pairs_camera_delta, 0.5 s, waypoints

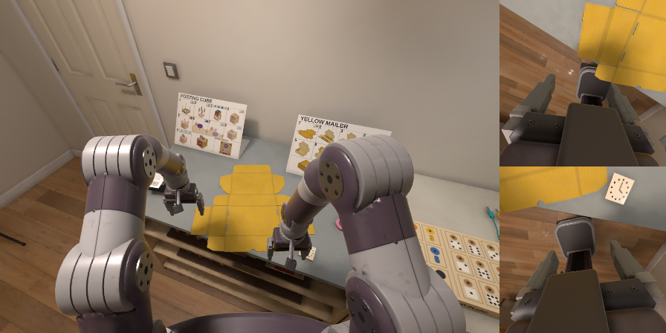R 115 275 690, 0 72 69, 100 -1 1, 94. L -223 157 786, 0 72 69, 100 -1 1, 94. Base. Camera 837, 0 -72 -69

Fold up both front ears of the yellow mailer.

R: position x=+0 y=+45 z=+43 rotation rx=+0.1 ry=+0.0 rz=+0.0 | L: position x=+0 y=+45 z=+43 rotation rx=+0.1 ry=+0.0 rz=+0.0 | base forward=+0 left=+0 turn_left=+0.0
